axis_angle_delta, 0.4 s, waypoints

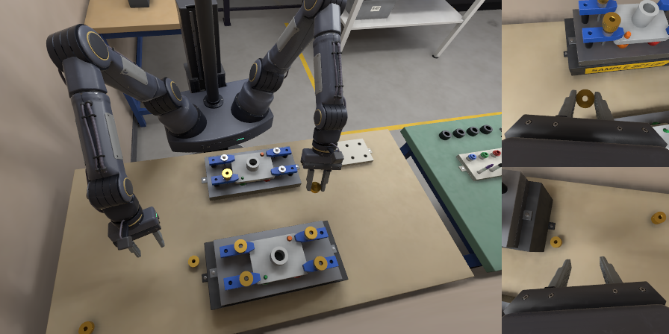R 552 -333 120, 37 4 -93, 9 -100 -1, 54. L 540 184 147, 50 -18 -85, -34 -94 0, 33. Base. Camera 769 -155 833, -45 21 -87, 34 94 6

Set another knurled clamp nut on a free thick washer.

right position: 7.7 -12.8 -0.9; rotation: -0.02 -0.55 -0.83 9.6
left position: -13.9 -2.7 1.9; rotation: 0.11 0.07 -0.99 2.3; gripper: 0.0
base: 0.0 0.0 0.0
